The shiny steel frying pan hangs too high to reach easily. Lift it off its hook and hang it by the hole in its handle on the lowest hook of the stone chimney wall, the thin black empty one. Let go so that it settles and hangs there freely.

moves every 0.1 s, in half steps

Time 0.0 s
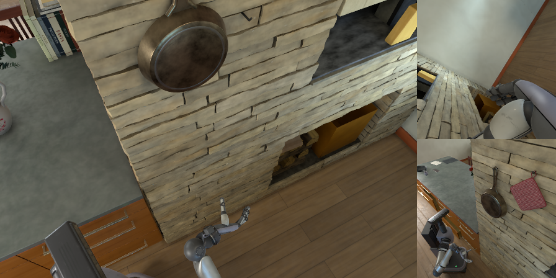C556 R523748351524490597590540482081t513490603i518589604m503590605r489590602e516792263

R498498501
R496496508501496504500
R491490518503488509500
R488486532504478518500
R485480543506472525500
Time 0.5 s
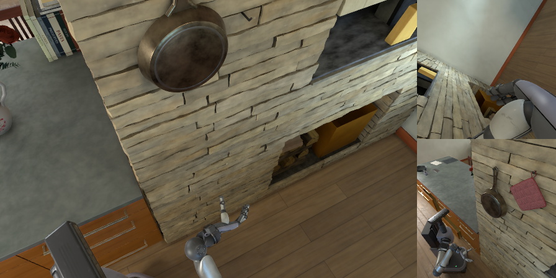C556 R522747353520490597589543486081t513490603i518589604m503590605r489590602e516791264

R483478550506466530500
R480476553507464532500
R481476555507462532500
R481474555509462533500
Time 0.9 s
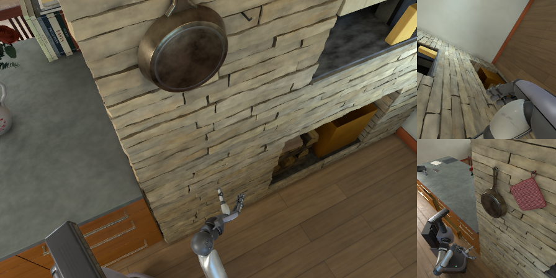C556 R519744361503488599582558504081t513490603i518589604m503590605r489590602e516787266

R481474555509462533500
R481476555509464533500
R481476555507464532500
R481476555507464532500
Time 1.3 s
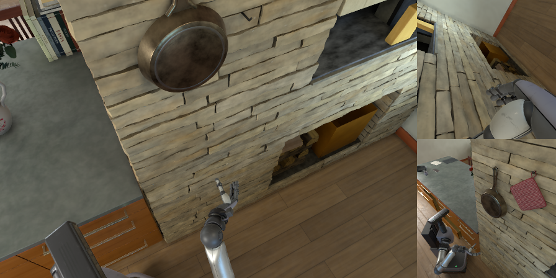C556 R516740369486483598568570522081t513490603i518589604m503590605r489590602e515783270

R481476555507462532500
R481476557509462533500
R481476557509462533500
R480478558509464533500
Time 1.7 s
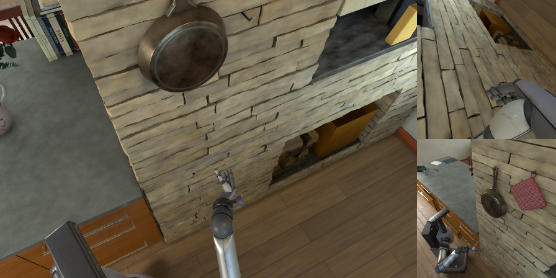C556 R513736378470475592548579537081t513490603i518589604m503590605r489590602e515778274

R479476556509464533500
R479476556509464533500
R482478553508466531500
R483480548507470527500
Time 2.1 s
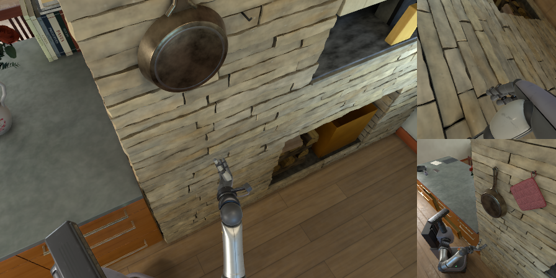C556 R510732386459465584525584548081t513490603i518589604m503590605r489590602e514775281

R487486536505476520500
R490490520504486511500
hold
hold
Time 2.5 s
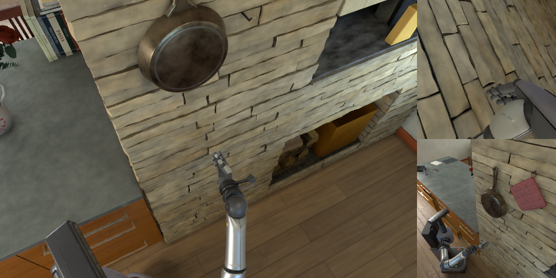C556 R508730391454459579513585552081t513490603i518589604m503590605r489590602e514774285

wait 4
R496498501
hold
R494498500
R496498499
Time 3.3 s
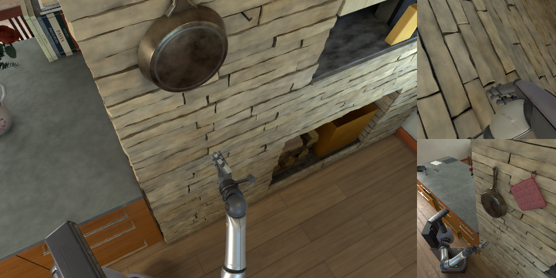C556 R508730391454459579513585552081t513490603i518589604m503590605r489590602e514774286

hold
hold
Rt501500500i500501500
Rt517510502i501506498m500503500r500501500
Rt542535496i502514493m500511497r499507497
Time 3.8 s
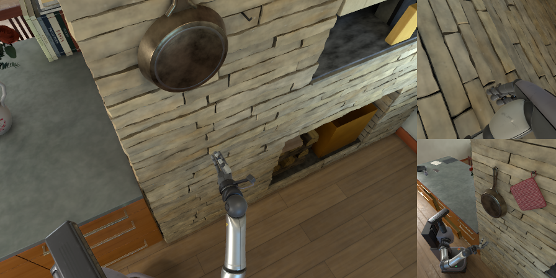C556 R508730391454459579513585552081t521494605i518592603m503591605r489591602e514774285

Rt550560481i504526483m500524492r498514494
Rt531576465i504524482m500532484r497525485
Rt498569461r497520488
Rt482545474i501507493m500515489r498517487
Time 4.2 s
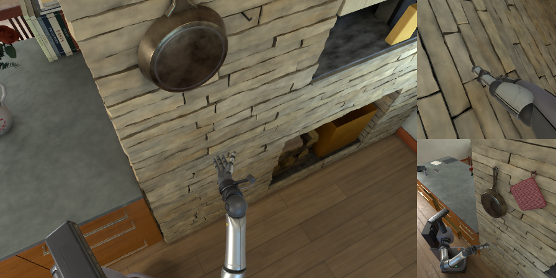C556 R508730391454459579513585552034t561574570i522617585m503623591r486615589e514774285

Rt485519489i500501498m500507494
Rt493505498i499492506m501500500r499503496
Rt499500501i498473511m501482511r500491506
Rt502497502i498458506m501459513r502470512
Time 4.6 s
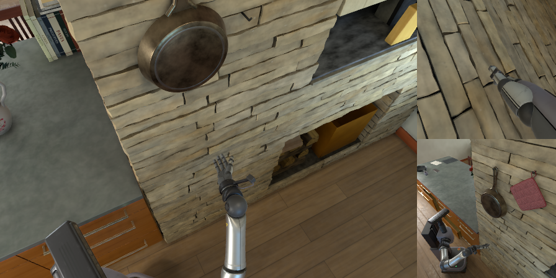C556 R508730391454459579513585552012t551584564i521601594m504617595r486615588e514774285

Rt502497502i498460498m500450504r503456507
Rt502497502m500464497r503459500
Rt503498500r501473493
Rt502498501i500497498m500493496
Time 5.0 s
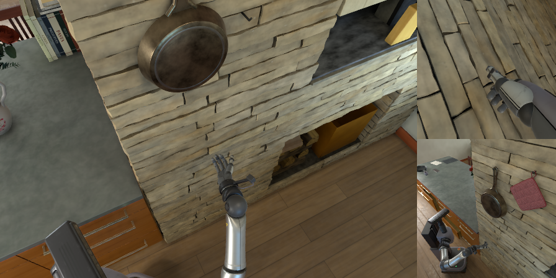C556 R508730391454459579513585552000t553581566i519569589m504573595r489568590e514774286

hold
Ri500499499m500498498
R498494501
R498484501e501486502
R496470501e501472502
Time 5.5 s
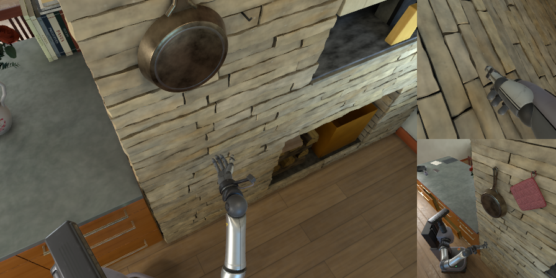C556 R508730391454459579513585552000t554580567i519568588m504571593r488566589e514773286

R496456499e502458499
R496444499e500446500
R497434499e499440503
R497432499e497438503
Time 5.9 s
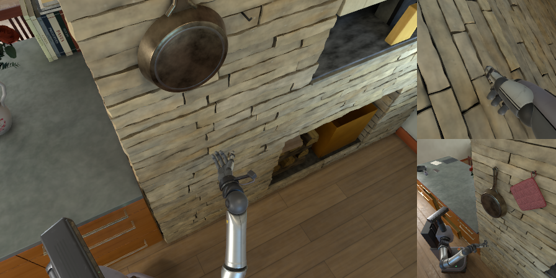C556 R508723391454459579513585552000t554580567i519568588m504571593r488566589e514766286

R498438501e499442503
R498438501e499442503
R498442501e500444500
R497442499e500444500
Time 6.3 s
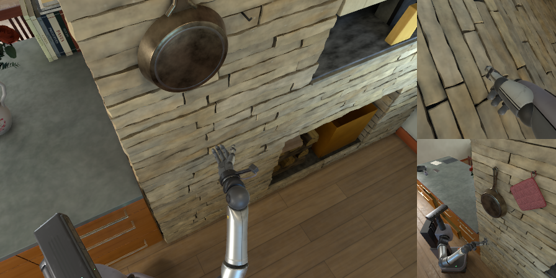C556 R508712391454459579513585552000t554580567i519568588m504571593r488566589e513757286

R496444499e500446500
R496446499e500448500
R498446501e500448500
R498446501e500448500
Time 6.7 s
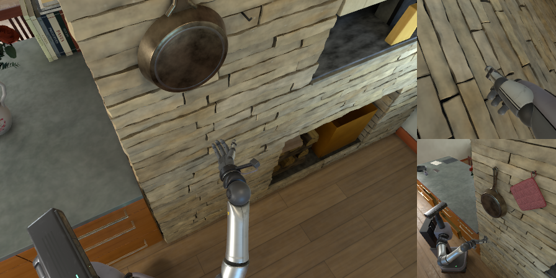C556 R508704391454459579513585552000t554580567i519568588m504571593r488566589e513748286

R498446501e500448500
R496446499e500448500
R496448499e500450500
R496452499e502452499
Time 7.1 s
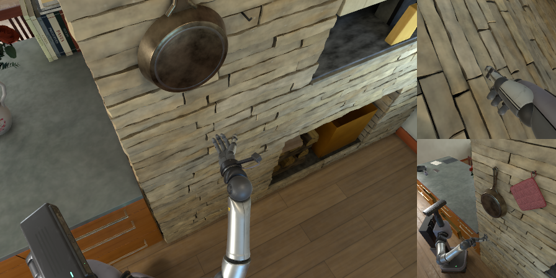C556 R508696391454459579513585552000t554580567i519568588m504571593r488566589e513740286

R497450499e502450499
R498446501e502448499
R498442501e500444500
R498444501e500444500
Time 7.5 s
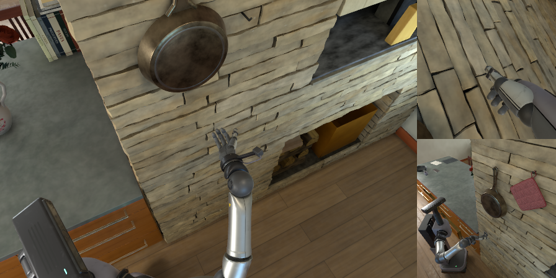C556 R508689391454459579513585552000t554580567i519568588m504571593r488566589e513732286

R496446499e500446500
R497448499e502448499
R497446499e502446499
R497448499e503446497
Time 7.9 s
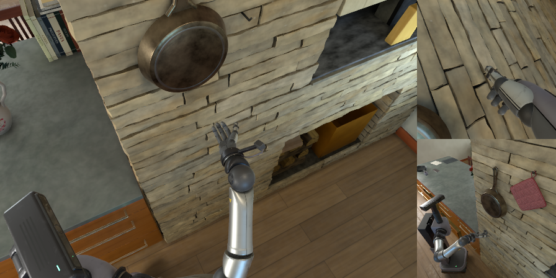C556 R508679391454459579513585552000t554580567i519568588m504571593r488566589e513724286

R496454501e502450495
R496466501e502464495
hold
hold
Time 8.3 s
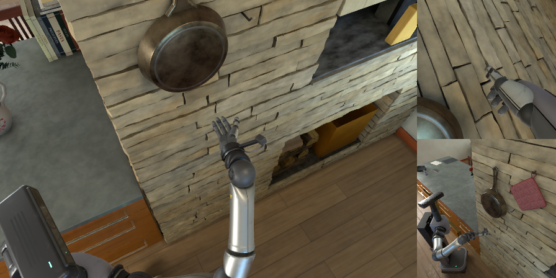C556 R508674391454459579513585552000t554580567i519568588m504571593r488566589e514717286

hold
hold
R465484529488498508500
R435472558479496518500
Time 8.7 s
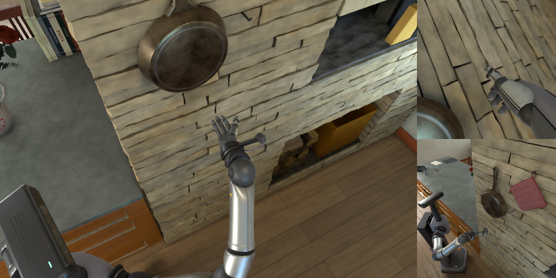C556 R507673392454460579511586550000t554580567i519568588m504571593r488566589e514717286

R414464582468494524500
R412464589465494527500
R425470583467496526500
R439476574470496523500
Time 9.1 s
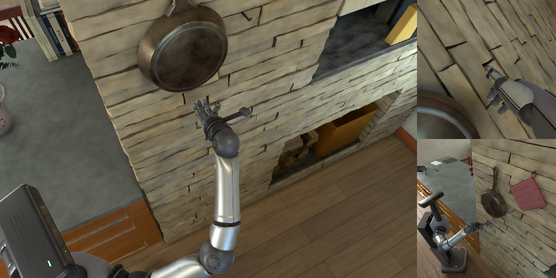C556 R495668405456467584499593536000t554580567i519568588m504571593r488566589e506706300

R452482563475496519500
R461484553480496515500
R472490537
hold
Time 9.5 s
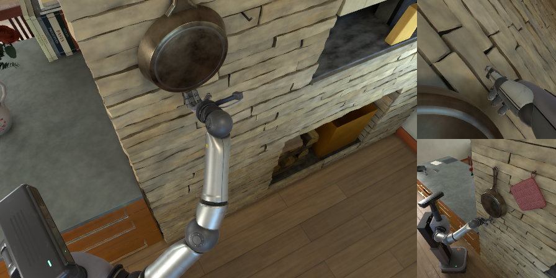C556 R489666414457474587489597524000t554580567i519568588m504571593r488566589e496700312

hold
hold
hold
R496498499500500500500
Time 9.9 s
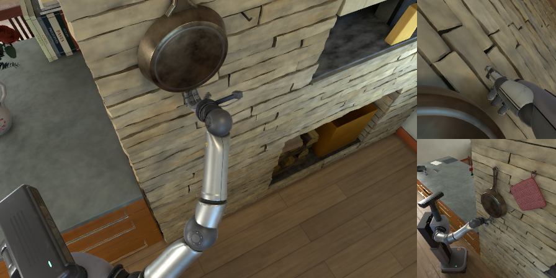C556 R489666415457474587489597523000t554580567i519568588m504571593r488566589e495700313

R494496500
R494486502
R495476504
R492470503
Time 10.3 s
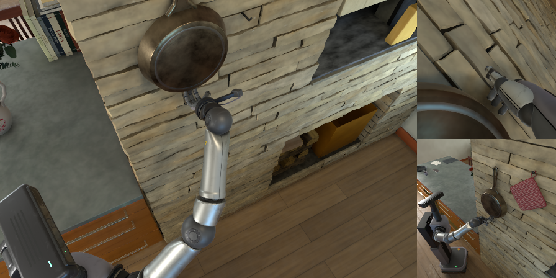C556 R489664415457474587489597523000t554580567i519568588m504571593r488566589e493699315

R492472503
R494476500
R497480499
R497484499
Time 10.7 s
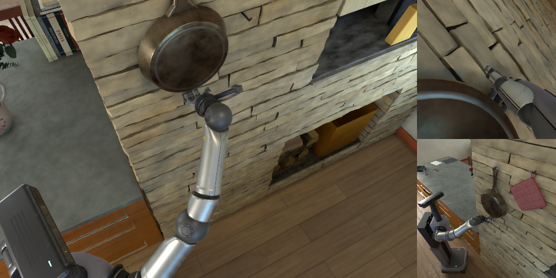C556 R489662415457475587489597523000t554580567i519568588m504574593r488567589e489697317

R494484500m500497500r501499500
Rm500495500
Rm500494500r501497500
Rm500493500r501496500
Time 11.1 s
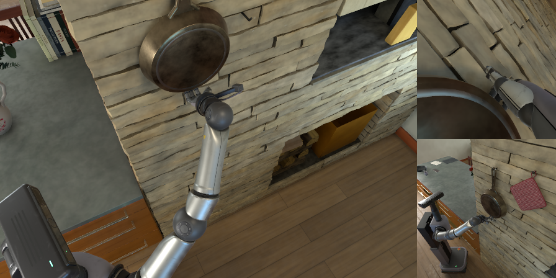C556 R489661415457475587489597522000t554580567i519568588m504575593r489568589e487696319

R491490499i500499500
Rm500492500r501495500
Ri500499500m500491500
Rm500491499r501495500
R491496499r500495499
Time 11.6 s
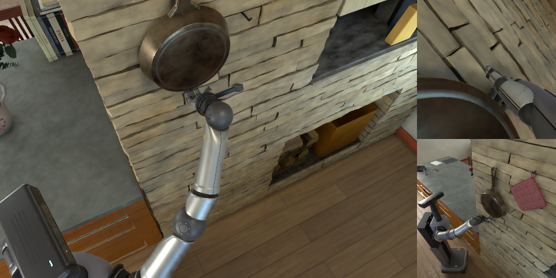C556 R489661416457475587489597522000t554580567i519567588m505573594r489566589e487696319

R491502499m499491499
R490512497
R492522496501500502500
R490524491496498508500
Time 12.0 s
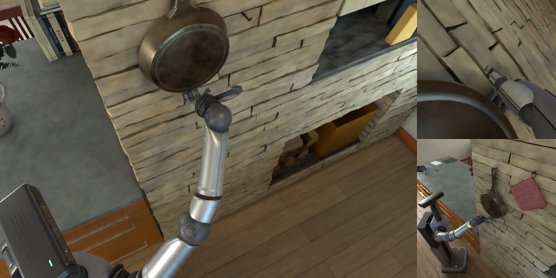C556 R488663416457474587489597523000t554580567i519567588m504570594r489563588e490698317

R485518488491496518500m500494499r500501500
R471512478484492529500m500500499r500503501
R449506469481490536500m500505500
R433500459478490541500m500506501
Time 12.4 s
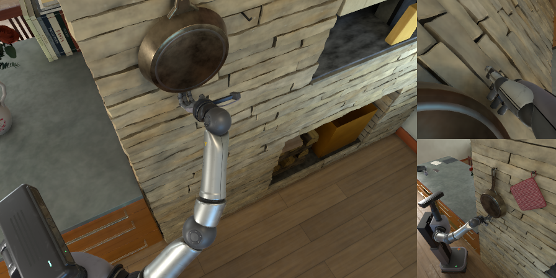C556 R484665412458474587474595515000t554580567i519567588m504567593r489565589e494699314

R423498454477490544500r500501500
R428492457478490546500
R434486461481490549500
R442476467483490548500e513512494
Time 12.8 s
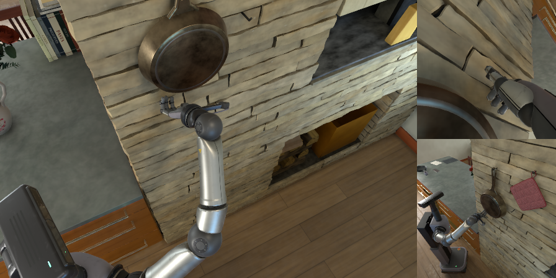C556 R473664406460474588450587503000t554580567i519567588m504570594r489566589e498700310

R445466470485490549500e510516505
R450458473485490549500e505514513
R454452476485490549500e500512519
R459450478485490549500e498510518
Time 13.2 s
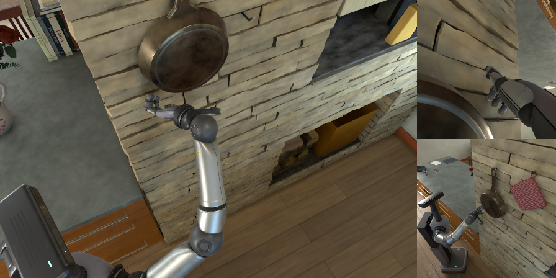C556 R466658402463471588429570494000t554580567i519567588m504570594r489566589e499703311

R462448481485492549500e498510520
R467446484485494549500e497508516
R469442483485496549500e494504515
R472440486485496549500e491504516
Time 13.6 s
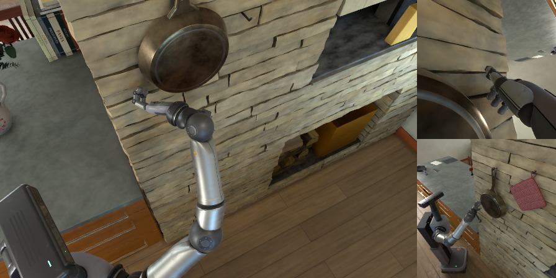C556 R462649399469469590413548486000t554580567i519567588m504570594r489566589e498704313

R475438488486496551500
R483438493486498551500
R491438499486498551500e486496515
R496438501487500549500e482494517
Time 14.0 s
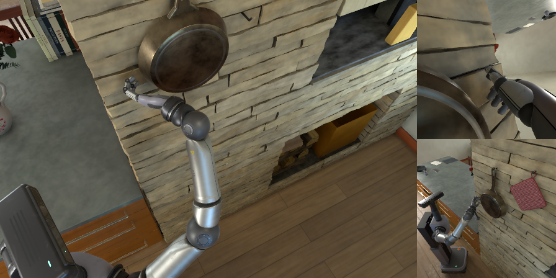C556 R460640399476468592404521482000t554580567i519567588m504570594r489566589e496703315

R499440504485502549500
R500440506485504549500
R499438504485504549500
R500438506485504549500
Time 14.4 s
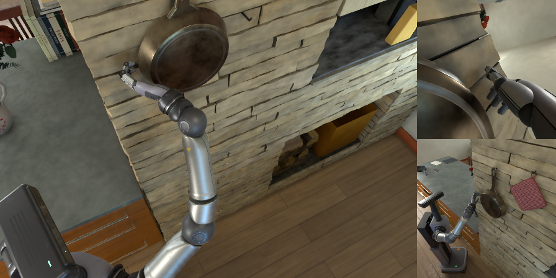C556 R461631400486471595402494483000t554580567i519567588m504570594r489566589e493701317

R501438508483504550500
R509434514483506548500
R517432519480506547500
R523438524478508548500
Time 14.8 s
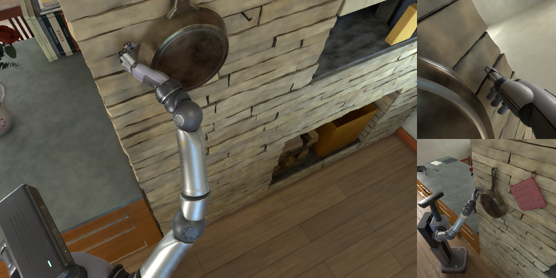C556 R463621402495478597406467488000t554580567i519567588m504570594r489566589e487696318

R521450525478508546500
R515468525481508538500
R508486523487508523500
R502496518
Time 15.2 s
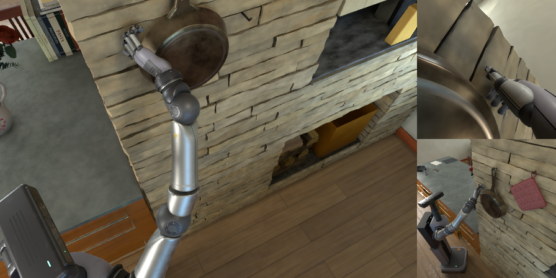C556 R466617406502488599414449496000t554580567i519567588m504570594r489566589e478690320

hold
hold
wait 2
R498506505m501501500
R500512506501500497500
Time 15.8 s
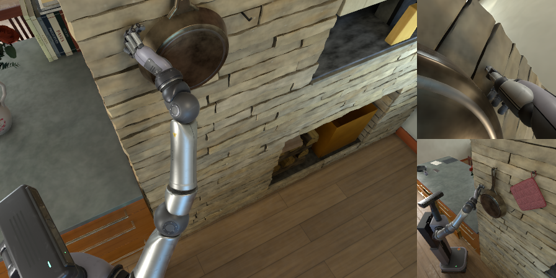C556 R466617407503488599415448496000t554580567i519567588m504570593r489566589e476690320

R503518508504500492500
R501520508505500490500
R500520506504502488500
R498520505504502488500
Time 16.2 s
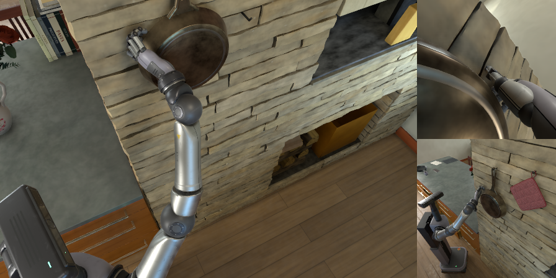C556 R467619407503486599413451495000t554580567i519567588m504571593r489566589e480692320

R498520505504504486500m500499500
R498520505504506486500
R499520504505508484500
R501520502504512482500
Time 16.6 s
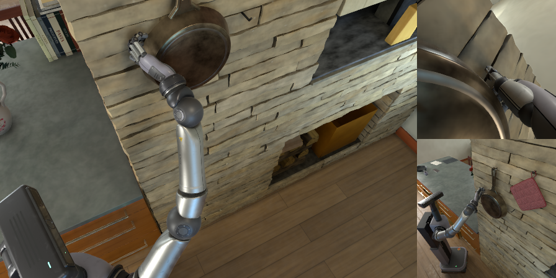C556 R468622407504483598410458496000t554580567i519567588m504570593r489566589e484694319

R502520499505516477500m501500500e528514488
R501520496504520473500
R502520493504520469500
R501520491504522467500
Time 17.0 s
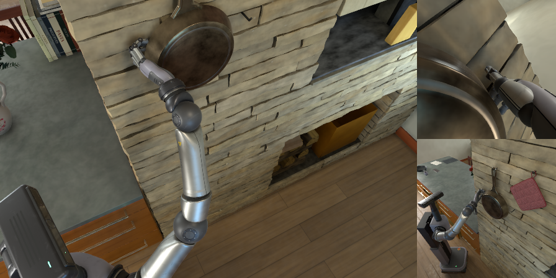C556 R469625406510479597405469504000t554580567i519568588m504570593r489566589e489696317

R503518490503520465500
R502516489504520463500m500501501
R504514488504516461500
R507516489505514458500
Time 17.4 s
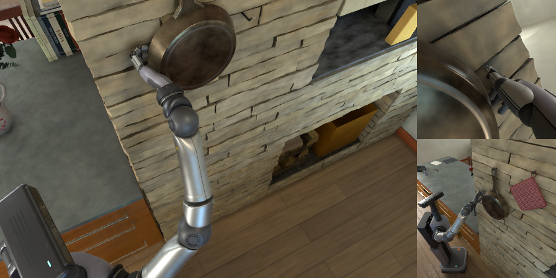C556 R470627405516475596402485512000t554580567i519568588m505571593r489566589e491696313

R506516492502510457500
R502514495502506455500
R494512496497504454500
R490510497493502456500
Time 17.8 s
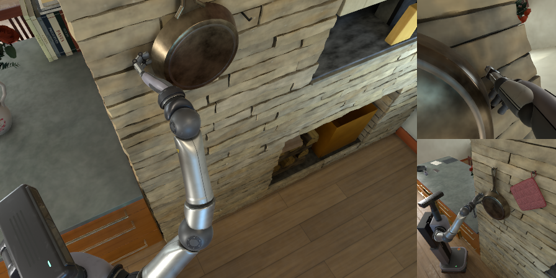C556 R471630404514470594402511518000t554580567i519568588m504571594r489566589e491696312

R487512498489504455500
R489516498486506458500
R491526499482510460500
R497534497481512464500
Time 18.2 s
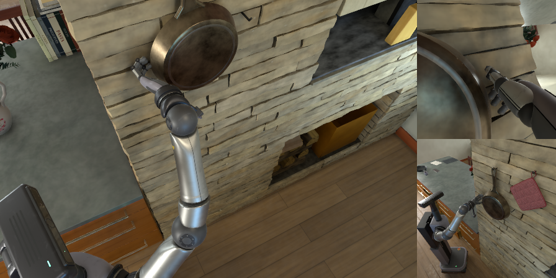C556 R469633403510474596408534519000t554580567i519568588m504571594r489566589e487692313

R499546496487512468500
R501550496495508474500
R501542496501504483500
R501526497
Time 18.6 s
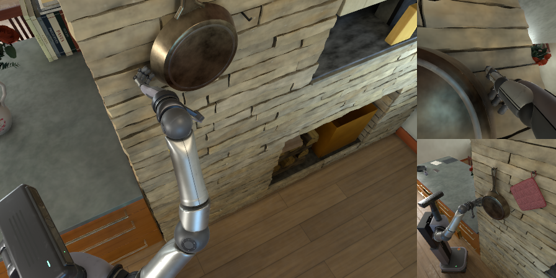C556 R469640403511477597415549522000t554580567i519568588m504571594r489566589e491693310

hold
hold
hold
hold
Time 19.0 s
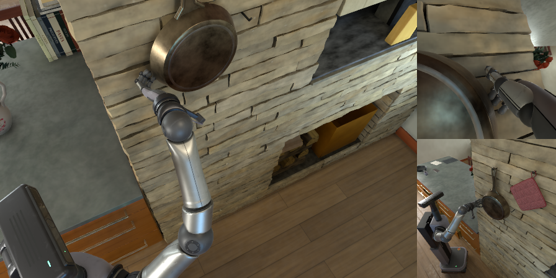C556 R470641403511476597416550522000t554580567i519568588m504571594r489566589e492694309

Ri500499500
hold
R497498499492504503500
R496498501484512508500
R496498501475516513500
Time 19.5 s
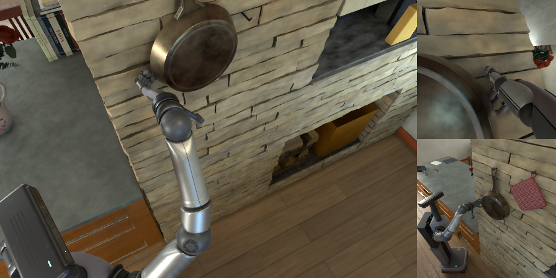C556 R470641403514481597416549522000t554580567i519568588m504571594r489566589e491693309

R498498501472518516500
R497498499471516520500
R500500500473514526500
R502502499476514529500
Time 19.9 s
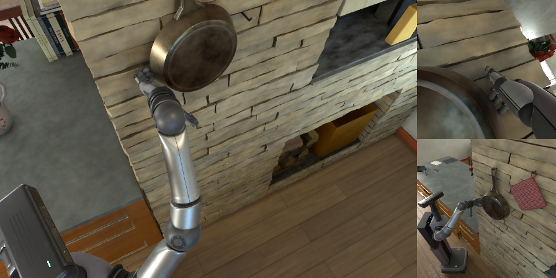C556 R470642403524498597412543522000t554580567i519567588m504571594r489566589e484689311

R503502501477512533500
R502502499483508536500
R502504499485506537500
R502504499488504538500
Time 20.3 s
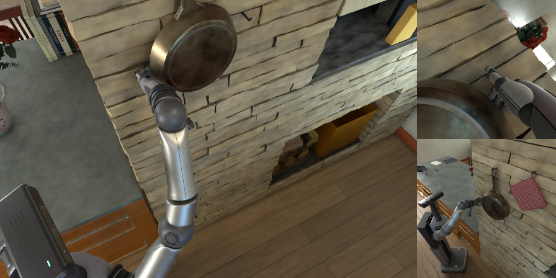C556 R471643403527512595407528523000t554580567i519567588m504571594r489566589e481687312

R502506499488502540500
R502504499491502530500
R500502500
hold
